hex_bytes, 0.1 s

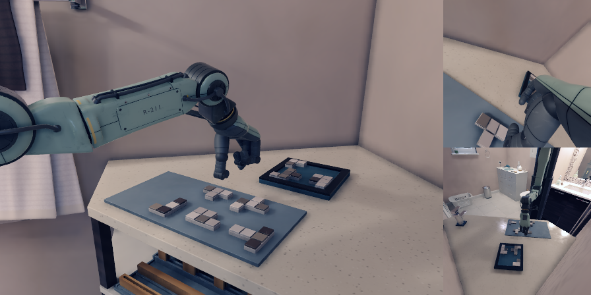R 29 303 732, 1 100 0, 60 -1 80, 29, tips 22 22 129, 22 89 130, 8 52 89, -13 49 80. Base. Camera 362, 0 31 95, 100 1 0

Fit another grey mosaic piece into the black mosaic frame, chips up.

8657648068057F5671BEC800800800800800800800800800800800800800800800
